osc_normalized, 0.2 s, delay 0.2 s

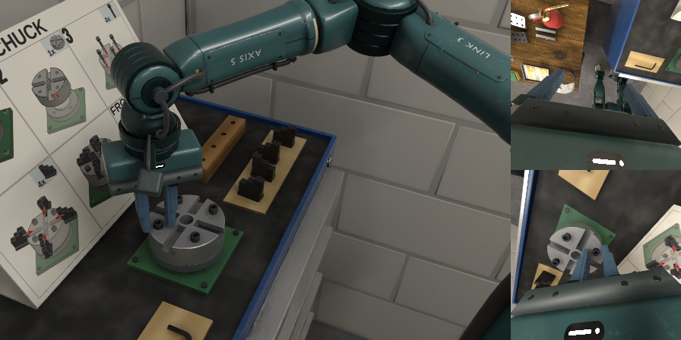R 524 -127 77, 0 0 -100, 71 70 0, 22. L 435 259 285, 0 0 -100, 0 -100 0, 110. Base. Camera 245 276 552, 27 -73 -63, -92 -38 6

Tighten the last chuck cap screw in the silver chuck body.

[0.000, 0.001, 0.051, 0.000, 0.000, 0.603, 0.60, 0.000, 0.000, 0.000, 0.000, 0.000, 0.000, -1.00, 0.000, 0.000, 0.000]
